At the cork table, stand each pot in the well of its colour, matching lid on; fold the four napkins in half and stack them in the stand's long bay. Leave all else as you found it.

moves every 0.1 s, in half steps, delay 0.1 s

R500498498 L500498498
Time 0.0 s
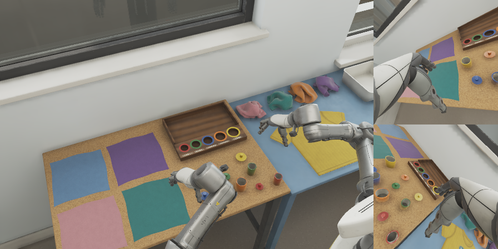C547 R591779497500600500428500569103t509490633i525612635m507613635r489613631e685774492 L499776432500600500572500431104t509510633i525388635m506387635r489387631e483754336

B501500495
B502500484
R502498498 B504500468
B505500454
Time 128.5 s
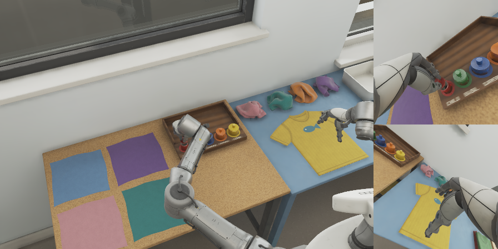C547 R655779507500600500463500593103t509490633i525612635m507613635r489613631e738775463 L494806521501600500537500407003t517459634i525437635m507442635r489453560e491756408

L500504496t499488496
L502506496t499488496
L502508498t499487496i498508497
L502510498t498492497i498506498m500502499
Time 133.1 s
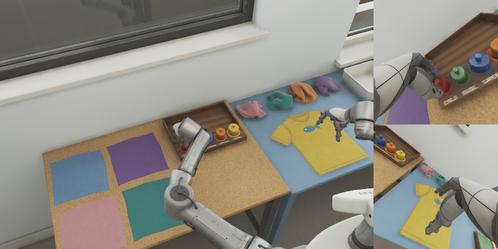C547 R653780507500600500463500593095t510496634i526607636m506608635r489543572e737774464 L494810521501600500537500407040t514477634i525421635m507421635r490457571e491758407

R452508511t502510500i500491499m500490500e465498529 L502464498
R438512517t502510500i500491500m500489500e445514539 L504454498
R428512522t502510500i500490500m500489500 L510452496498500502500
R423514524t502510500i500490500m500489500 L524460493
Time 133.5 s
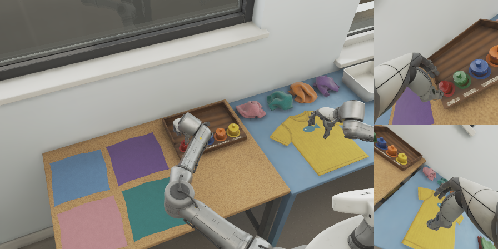C547 R642782511500600499463501593069t512509634i526594636m506595635r489543571e730773469 L494802521500600500537500407045t514480634i525419636m507419636r490457571e491755407

R419516524t501509500i500489500m500489500 L540472493500500500500
R417516524t500505500i500498500m500497500r500500499 L552484493
R417514524t500498500i500499500m500499500r501500500 L560492493
R419514524t500499500i500498500m500498500 L564496490
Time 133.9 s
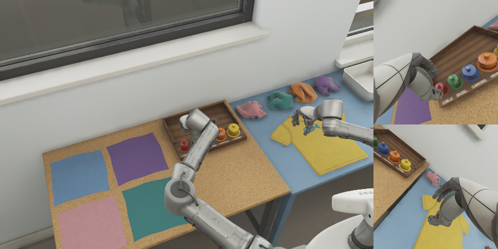C547 R624786517501600499463501593050t513518634i526585636m506585635r489543571e713776478 L504797520500600500537500407045t514480634i525419636m507419636r490457571e492752408

R419516524t500503500i500497500 L564496490e512496516
R419516524t502521497i499490499m500490498r499501498 L566496492e514492516
R419516524t500501500i500499500m500499500r499500500 L564494492
R419518524t499497500i500501500m500501500 L564496490
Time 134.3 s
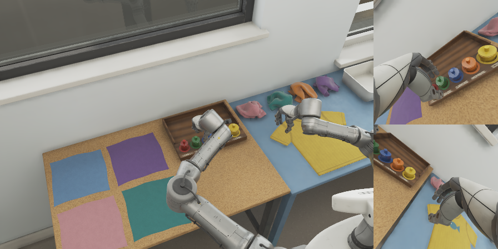C547 R606789523501600499463501593034t515528633i525578635m506578634r489544570e696778484 L518796518500600500537500407045t514480634i525419636m507419636r490457571e493750410

R419516524 L564496490
R423514524 L562496493
R428514522 L556494493
R440512517 L548494493
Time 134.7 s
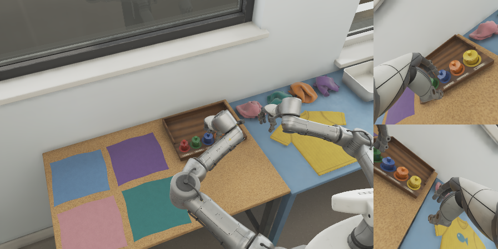C547 R589793529501600499463501593044t514520634i525581635m506581635r489543571e680778486 L531796517500600500537500407045t514480634i525419636m507419636r490457571e496750413

R454508513 L538496493
R470504509 L526498495
R480502506 L516498496
R492500502 L508498498
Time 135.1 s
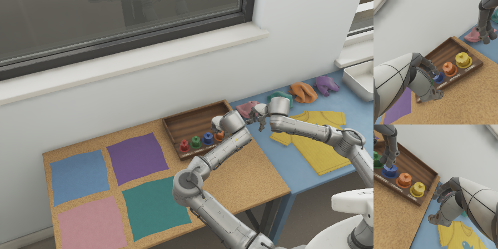C547 R580795532501600499463501593044t514520634i525581635m506581635r489543571e670778486 L538795516500600500537500407045t514480634i525419636m507419636r490457571e499750416

hold
hold
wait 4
R502496496
hold
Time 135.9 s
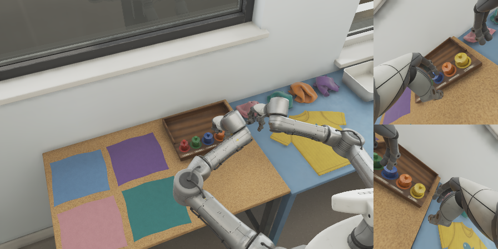C547 R579795532500600500463500593044t514520634i525581635m506581635r489543571e669778486 L538795516500600500537500407045t514480634i525419636m507419636r490457571e499750416

hold
hold
B501503500
B503509500
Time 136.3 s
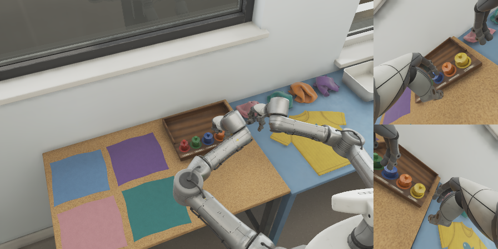C547 R579795532500600500463500593044t514520634i525581635m506581635r489543571e669778486 L538795516500600500537500407045t514480634i525419636m507419636r490457571e499750416

B505517500
B507525500
B510533500
B512540500
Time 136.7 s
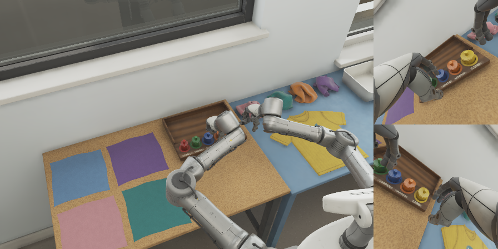C547 R571795531500600500463500593044t514520634i525581635m506581635r489543571e662778485 L530795515500600500537500407045t514480634i525419636m507419636r490457571e492750415

B514546500
B516552500
B517557500
B518561499
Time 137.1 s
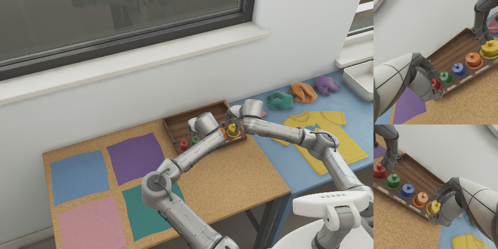C547 R549795529500600500463500593044t514520634i525581635m506581635r489543571e641778483 L508795513500600500537500407045t514480634i525419636m507419636r490457571e471750414

B519565500
B520567500
B521567500
B521568500
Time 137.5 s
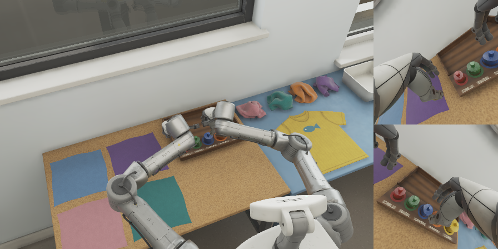C547 R519795526500600500463500593044t514520634i525581635m506581635r489543571e613778481 L478795510500600500537500407045t514480634i525419636m507419636r490457571e443750411

B520567500
R500498498 B519564500
B519562500
B518558500
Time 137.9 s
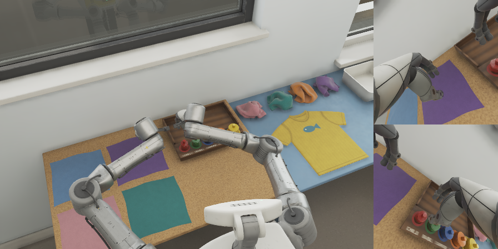C547 R489795524500600500463500593044t514520634i525581635m506581635r489543571e583778478 L449795508500600500537500407045t514480634i525419636m507419636r490457571e413750408

B516553500
B514548500
B512541499
B510534500
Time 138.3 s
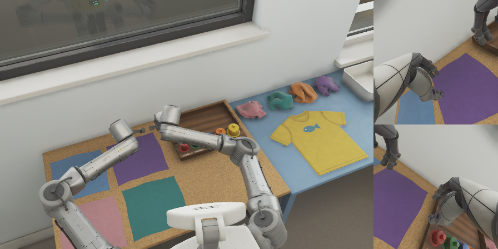C547 R466795522500600500463500593044t514520634i525581635m506581635r489543571e558778476 L425796506500600500537500407045t514480634i525419636m507419636r490457571e388750406

B508526500
B505518500
B503510500
hold
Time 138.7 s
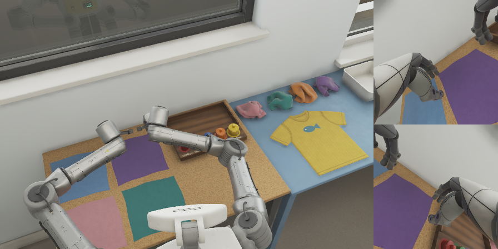C547 R456795521500600500463500593044t514520634i525581635m506581635r489543571e546778475 L415796505500600500537500407045t514480634i525419636m507419636r490457571e376750405

hold
hold
hold
hold
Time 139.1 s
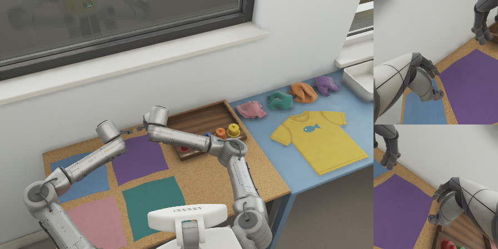C547 R456795521500600500463500593044t514520634i525581635m506581635r489543571e545778475 L415795505500600500537500407045t514480634i525419636m507419636r490457571e375750405

R500504498 L500504498
R502512498 L502512498
R502524498 L504522498
R502534500502500500500 L502532498
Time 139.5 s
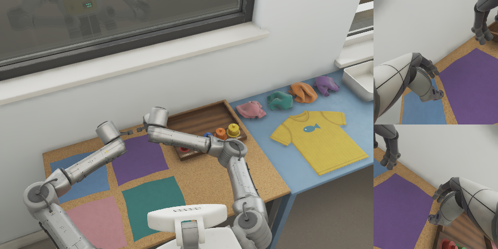C547 R456797521500600500463500593044t514520634i525581635m506581635r489543571e545779475 L415797505500600500537500407045t514480634i525419636m507419636r490457571e375751405

R502544500 L502544498502500500500
R502552498 L502554498
R504558498502500502500 L502558498502500502500
R502560498 L502560498502500502500
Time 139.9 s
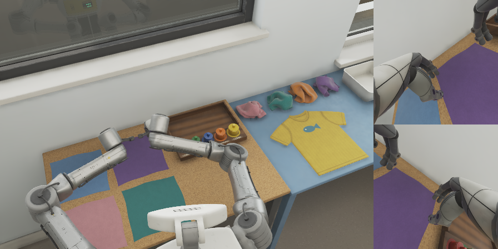C547 R456808521500600501463500593045t514520634i525581635m506581635r489543571e547784473 L415808505500600500537500407045t514480634i525419636m507419636r490457571e375757405

R502562498 L504560498e504538502
R502556500502500500500 L502556498502500500500e504532502
R504546500 L502548496e504530502
R504538498 L502538498502500500500e504526502
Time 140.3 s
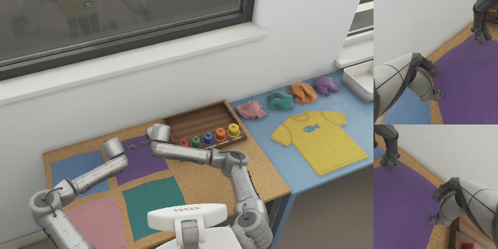C547 R456821521500600502463498593045t514520634i525581635m506581635r489543571e549792471 L415821505499600501537501407045t514480634i525419636m507419636r490457571e375764405

R502526498502500502500 L500524498
R502516498 L500516498
R500506498 L502506498
hold
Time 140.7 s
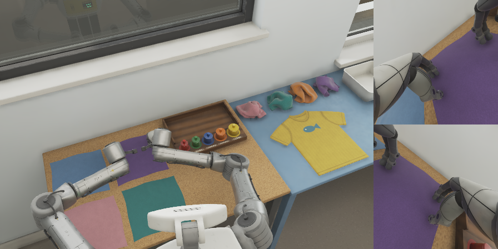C547 R457826521499600502463497593045t514520634i525581635m506581635r489543571e550796470 L415826505499600502537502407045t514480634i525419636m507419636r490457571e375768405

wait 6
L502498500
R502502498 L502502500
R502504498 L502506498
R500504498 L500508498
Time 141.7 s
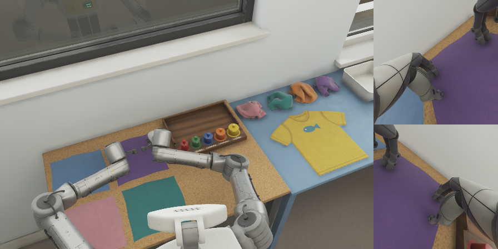C547 R456826521499600503463497593045t514520634i525581635m506581635r489543571e550797469 L416826505499600502537502407045t514480634i525419636m507419636r490457571e375769405

R500504498 L500508498
hold
hold
R500504500t500499501 L500508498
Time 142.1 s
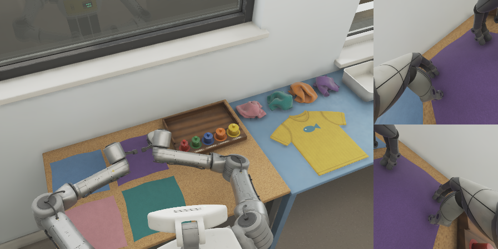C547 R456827521499600503463497593044t514521634i525581635m506581635r489543571e550797469 L416827505499600502537502407045t514480634i525419636m507418636r490457571e376769405

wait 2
Rt500499500
hold
Lm500500499
L500506498
hold
Lt500501501
Lm500500501
Rt500499500
hold
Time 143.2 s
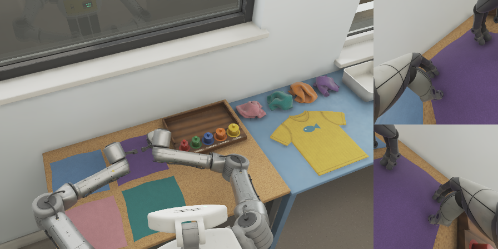C547 R456827521499600502463498593045t514520634i525581635m506581635r489543571e549797469 L416827505500600502537502407045t514480634i525419636m507418636r490457571e376769405

Rt500503500i500496500m500497500 Lt501497500i500505500m500503500
Rt501504500i500495500m500496500 Lt501495500i500506500m500506500
Ri500495500m500496500 Li500506500
Rt501504500i500495500m500496500 Lt501494500i500506500m500506500
Rt501504500i500495500m500496500 Li500506500m500506500
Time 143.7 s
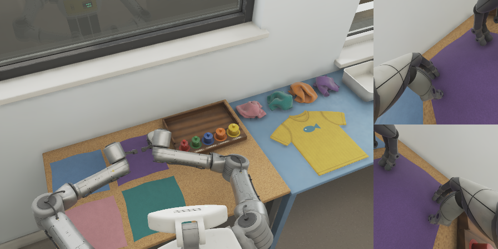C547 R456827521499600502463498593040t514521634i525577635m506578635r489543571e549797469 L416827505500600502537502407039t514479635i525424636m507423636r490457571e376769405

R500506500t501505500i500495500m500496500 Lt501493500i500507500m500506500
Ri500495500m500496500 Li500507500m500506500
Rt501506500i500495500m500496500 Lt501492500i500507500m500506500
R500504500t501506500i500495500m500496500 Lt502491499i500507499m500506499
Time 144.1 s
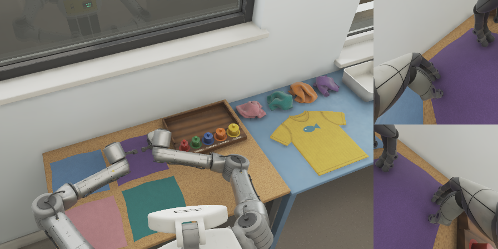C547 R456827521499600502463498593034t514521634i525570636m506573635r489543571e549797469 L416827505500600501537502407030t514478635i525433636m507431636r490457571e376769405

Rt501507500i500495500m500496500 Lt502490499i500507499m500506499
Rt501508500i500494500m500496501 Lt502489499i500506500m500505500
Rt501504500i500494500m500496501 L500506500t501493499i500505500m500504500
Ri500494500m500495500 Li500505500m500505500
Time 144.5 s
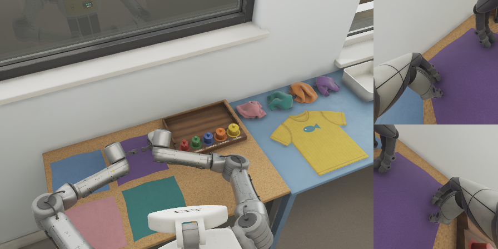C547 R457827521499600502463498593026t514523635i526564636m506567635r489543571e549797469 L416827505500600501536501407021t514477635i525441636m507438635r490457571e376769405

Ri500494500m500494500 Li500506499m500505500
Ri500494500m500494500 Li500505499m500505500
Rt501504499i500494499m500494500 Lm500505500
Ri500494498m500494499 Lm500505500
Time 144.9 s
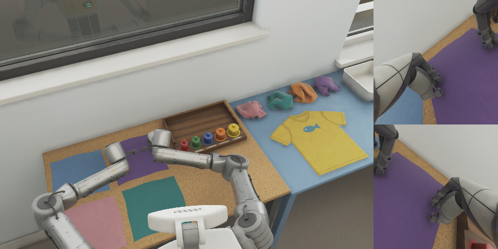C547 R456827521499600502463498593020t514522635i526557636m506561636r489543571e549797469 L416827505500600501537502407013t514476635i526448635m507444635r490457571e376769405

Ri500496499m500494499 Lt502483497i499503499m500504498
Rm500495500 Lt504468491i496510496m499509494r500499497
Rt501506500i500502501m501500500 Lt506456483i494516492m498515490r500500497
Rt502517497i498497499m500497498r500500499 Lt504464483i494517491m498514491r500500497
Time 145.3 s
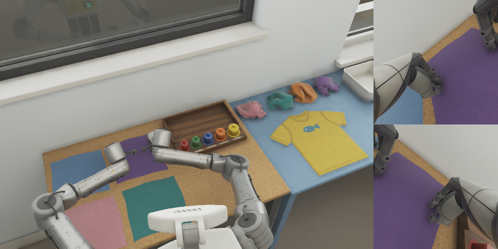C547 R456827521499600502463498593014t514522635i526551635m506553635r489543571e549797469 L416827505499600502537502407000t517462633i524452634m506451633r490457570e376769405

Rt504533491i496489495m499489493r500500497 L500502500t504467483r500500497
Rt505544483i494482491m498483490 L500504500t504468483m498511494r500500497
Rt504534484i494484491m498485491r500500497 Lt504468483r500500497
R502502498t503532484m498487492r500500497 L500504498t504467483i493517491r500499497
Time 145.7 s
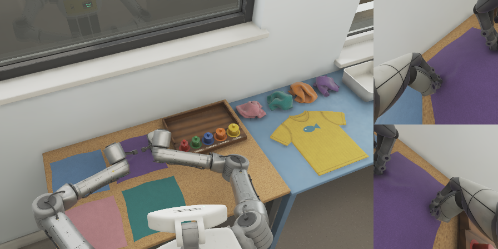C547 R456828521499600502463498593000t517540631i525548634m506546631r489543569e549797469 L416827505499600502537502407000t518456632i525451634m505459629r490456566e376769405

Rt499494503i501502500m501507505r500500503 L500506498t504467483r500499497
R500504500t499496504i500502501 Lt504467483
R500506500t500499503 Lt504468483r499499498
Rt500502502m501508505 Lt504468482m500503497
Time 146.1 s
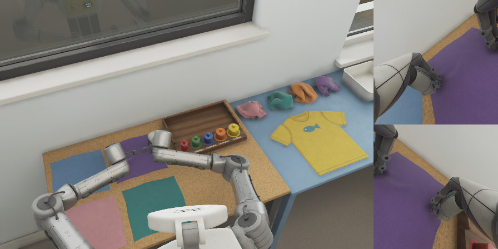C547 R457827521499600503463497593000t517542633i526551634m506543631r489543570e550797469 L416827505499600502537502407000t518455632i526450634m505463627r490455562e375770405

Rt500500501m501506504 Lt504469482r500499499
Rt501515494i497491496m500499499r500500499 Lt504469482r500499499
Rt503530485i494483492m499492494r500500497 Lt504469483r500499499
Rt505537478i493479489m498488491 Lt504469483
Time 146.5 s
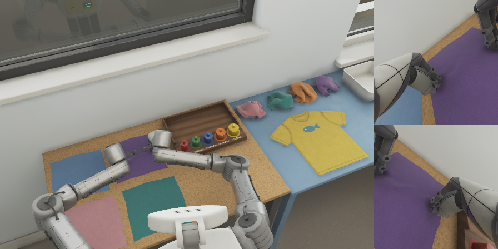C547 R457827521499600503463497593000t518545634i526553635m506544632r489543571e550797469 L416827505499600502537503407000t518454632i526450635m505463627r489454561e375770405

Rt504535480r500500497 Lt504469483
Rt504533481i492480490m499492495r500500497 Lt504469482
Rt504532481m500497499r500500497 Lt504469483
Rt504532481r500501497 Lt504469483
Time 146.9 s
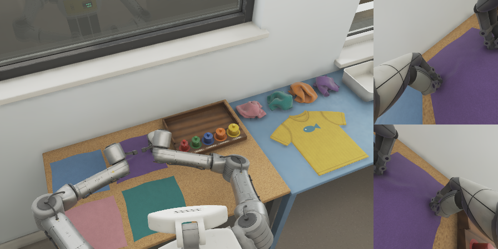C547 R457827521499600503463497593000t519549632i526553635m505536625r489543567e550797469 L416827505499600502537503407000t518454632i526450635m505463627r489454560e375770405

Rt504532481r500501497 Lt504469483
Rt504532481r500501497 Lt504469483
Rt504532481m499498498r500501497 Lt504469483
Rt504532481r500501498 Lt504469483
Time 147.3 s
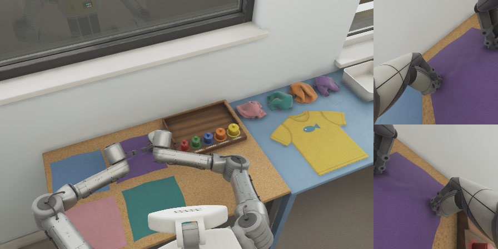C547 R457827521499600503463497593000t519550632i527553635m505536626r489544563e550797469 L416827505499600502537503407000t518454632i526450634m505463627r489454560e375770405

Rt504532481r500501499 Lt504469483
Rt504532481r500502499 Lt504469483
Rt504532481 Lt504469483
Rt504532481 Lt504469483
Rt504532481 Lt504469483
Rt504532481 Lt504469483
Rt504532481 L500506500t504469483
Rt504532481 Lt504469483
Rt504532481 Lt504469483
Rt504532481 Lt504469483
Rt504532481 Lt504469483
Rt504532481 Lt504469483
Rt504532481 Lt504469483
Rt504532481 Lt504469483
Rt504532481 Lt504469483
Rt504532481 Lt504469483
Rt504532481 Lt504469483
Rt504532481 Lt504469483
Rt504532481 Lt504469483
Rt504532481 Lt504469483
Rt504532481 Lt504469483
Rt504532481 Lt504469483
Rt504532481 Lt504469483
Rt504532481 Lt504469483
Rt504532481 Lt504469483
Rt504532481 Lt504469483
Rt504532481 Lt504469483
Rt504532481 Lt504469483
Rt504532481 Lt504469483
Rt504532481 Lt504469483
Rt504532481 Lt504469483
Rt504532481 Lt504469483
Rt504532481 Lt504469483
Rt504532481 Lt504469483
Rt504532481 Lt504469483
Rt504532481 Lt504469483
Rt504532481 Lt504469483
Rt504532481 Lt504469483
Rt504532481 Lt504469483
Rt504532481 Lt504469483
Rt504532481 Lt504469483
Rt504532481 Lt504469483
Rt504532481 Lt504469483
Rt504532481 Lt504469483
Rt504532481 Lt504469483
Rt504532481 Lt504469483
Rt504532481 Lt504469483
Rt504532481 Lt504469483
Rt504532481 Lt504469483
Rt504532481 Lt504469483
Rt504532481 Lt504469483
Rt504532481 Lt504469483
Rt504532481 Lt504469483
Rt504532481 Lt504469483
Rt504532481 Lt504469483
Rt504532481 Lt504469483
Rt504532481 Lt504469483
Rt504532481 Lt504469483
Rt504532481 Lt504469483
Rt504532481 Lt504469483
Rt504532481 Lt504469483
Rt504532481 Lt504469483
Rt504532481 Lt504469483
Rt504532481 Lt504469483
Rt504532481 Lt504469483
Rt504532481 Lt504469483
Rt504532481 Lt504469483
Rt504532481 Lt504469483
Rt504532481 Lt504469483
Rt504532481 Lt504469483
Rt504532481 Lt504469483
Rt504532481 Lt504469483
Rt504532481 Lt504469483
Rt504532481 Lt504469483
Rt504532481 Lt504469483
Rt504532481 Lt504469483
Rt504532481 Lt504469483
Rt504532481 Lt504469483
Rt504532481 Lt504469483
Rt504532481 Lt504469483
Rt504532481 Lt504469483
Rt504532481 Lt504469483
Rt504532481 Lt504469483
Rt504532481 Lt504469483
Rt504532481 Lt504469483
Rt504532481 Lt504469483
Rt504532481 Lt504469483
Rt504532481 Lt504469483
Rt504532481 Lt504469483
Rt504532481 Lt504469483
Rt504532481 Lt504469483
Rt504532481 Lt504469483
Rt504532481 Lt504469483
Rt504532481 Lt504469483
Rt504532481 Lt504469483
Rt504532481 Lt504469483
Rt504532481 Lt504469483
Rt504532481 Lt504469483
Rt504532481 Lt504469483
Rt504532481 Lt504469483
Rt504532481 Lt504469483
Rt504532481 Lt504469483
Rt504532481 Lt504469483
Rt504532481 Lt504469483
Rt504532481 Lt504469483
Rt504532481 Lt504469483
Rt504532481 Lt504469483
Rt504532481 Lt504469483
Rt504532481 Lt504469483
Rt504532481 Lt504469483
Rt504532481 Lt504469483
Rt504532481 Lt504469483
Rt504532481 Lt504469483
Rt504532481 Lt504469483
Rt504532481 Lt504469483
Rt504532481 Lt504469483
Rt504532481 Lt504469483
Rt504532481 Lt504469483
Rt504532481 Lt504469483
Rt504532481 Lt504469483
Rt504532481 Lt504469483
Rt504532481 Lt504469483
Rt504532481 Lt504469483
Rt504532481 Lt504469483
Rt504532481 Lt504469483
Rt504532481 Lt504469483
Rt504532481 Lt504469483
Rt504532481 Lt504469483
Rt504532481 Lt504469483
Rt504532481 Lt504469483
Rt504532481 Lt504469483
Rt504532481 Lt504469483
Rt504532481 Lt504469483
Rt504532481 Lt504469483
Rt504532481 Lt504469483
Rt504532481 Lt504469483
Rt504532481 Lt504469483
Rt504532481 Lt504469483
Rt504532481 Lt504469483
Rt504532481 Lt504469483
Rt504532481 Lt504469483
Rt504532481 Lt504469483
Rt504532481 Lt504469483
Rt504532481 Lt504469483
Rt504532481 Lt504469483
Rt504532481 Lt504469483
Rt504532481 Lt504469483
Rt504532481 Lt504469483
Rt504532481 Lt504469483
Rt504532481 Lt504469483
Rt504532481 Lt504469483
Rt504532481 Lt504469483
Rt504532481 Lt504469483
Rt504532481 Lt504469483
Rt504532481 Lt504469483
Rt504532481 Lt504469483
Rt504532481 Lt504469483
Rt504532481 Lt504469483
Rt504532481 Lt504469483
Rt504532481 Lt504469483
Rt504532481 Lt504469483
Rt504532481 Lt504469483
Rt504532481 Lt504469483
Rt504532481 Lt504469483
Rt504532481 Lt504469483
Rt504532481 Lt504469483
Rt504532481 Lt504469483
Rt504532481 Lt504469483
Rt504532481 Lt504469483
Rt504532481 Lt504469483
Rt504532481 Lt504469483
Rt504532481 Lt504469483
Rt504532481 Lt504469483
Rt504532481 Lt504469483
Rt504532481 Lt504469483
Rt504532481 Lt504469483
Rt504532481 Lt504469483
Rt504532481 Lt504469483
Rt504532481 Lt504469483
Rt504532481 Lt504469483
Rt504532481 Lt504469483
Rt504532481 Lt504469483
Rt504532481 Lt504469483
Rt504532481 Lt504469483
Rt504532481 Lt504469483
Rt504532481 Lt504469483
Rt504532481 Lt504469483
Rt504532481 Lt504469483
Rt504532481 Lt504469483
Rt504532481 Lt504469483
Rt504532481 Lt504469483
Rt504532481 Lt504469483
Rt504532481 Lt504469483
Rt504532481 Lt504469483
Rt504532481 Lt504469483
Rt504532481 Lt504469483
Rt504532481 Lt504469483
Rt504532481 Lt504469483
Rt504532481 Lt504469483
Rt504532481 Lt504469483
Rt504532481 Lt504469483
Rt504532481 Lt504469483
Rt504532481 Lt504469483
Rt504532481 Lt504469483
Rt504532481 Lt504469483
Rt504532481 Lt504469483
Rt504532481 Lt504469483
Rt504532481 Lt504469483
Rt504532481 Lt504469483
Rt504532481 Lt504469483
Rt504532481 Lt504469483
Rt504532481 Lt504469483
Rt504532481 Lt504469483
Rt504532481 Lt504469483
Rt504532481 Lt504469483
Rt504532481 Lt504469483
Rt504532481 Lt504469483
Rt504532481 Lt504469483
Rt504532481 Lt504469483
Rt504532481 Lt504469483
R498506498t504532481 Lt504469483
R498504498t504532481 L500502500500498500500t504469483
R498500498t504532481 L500500500t504469483
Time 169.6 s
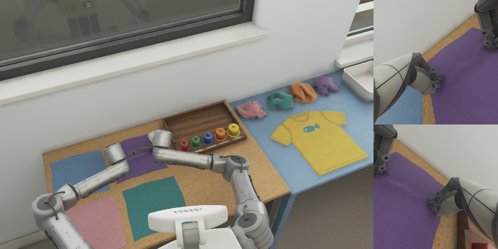C547 R457827521499600503463497593000t519550632i528553635m504536626r489547560e550797469 L416827505499600502537502407000t518454632i526449635m505463627r489454560e375770405

R498494498t504531481 L502494500t504469483i492519490
R498486498t504531481 L502486498t503470483
R500480498500500498500t504531481 L502480498t503470483
R500478498t504531481 L502478498t503471483
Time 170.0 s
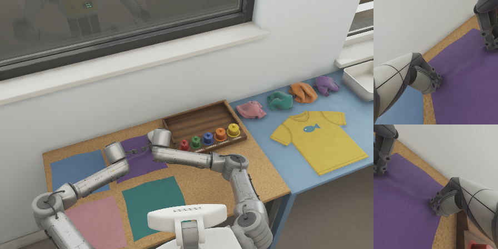C547 R456826521499600502463497593000t519551632i528554636m504536626r489547560e549797469 L416826505499600502537502407000t518452631i527448635m505463626r489454560e375769405

R500482498t504531481 L500482498t503471483
R500488498t504531481 L500488498t502477488i494514493m500496501
Rt499503499i496496498m502514507r500500499 L500494498t503485492i496510495m501493503r500499498
Rt500499500i497498499m502516508r500501498 Lt502492496i497506497m501491504
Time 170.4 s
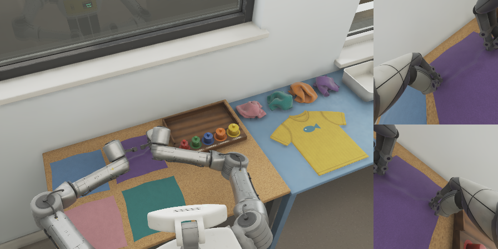C547 R456823521500600502463498593000t519551632i528554636m504536626r489547560e549795470 L416823505499600502537502407000t519451631i528447635m505461627r489453560e375767405

R502498498t500497500i498498499r500501498 Lt501498498i497504498m501492505r500499498
Rt501502498i499494498m501507503r500501498 Lt499507501i498500500m501489506r500499498
Rt499496500i500498499m501507503r500500499 Lt498509502i499500500m501489506r500500501
Rm500507504r500499502 Lr500501504
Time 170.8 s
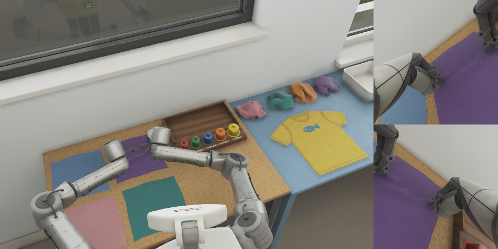C547 R456823521500600502463498593000t519549631i527556636m506546630r489547558e549795470 L416823505499600502537502407000t518454631i527445636m506455630r489453558e375767405

Rt499496501i499499500r500498504 Lm500493504r500502505
Rm500507504r500498505 Lm500493504r500502504
Rr500499504 Lt498512502i500499501m500491505r500502509
Lt499508502r500502509
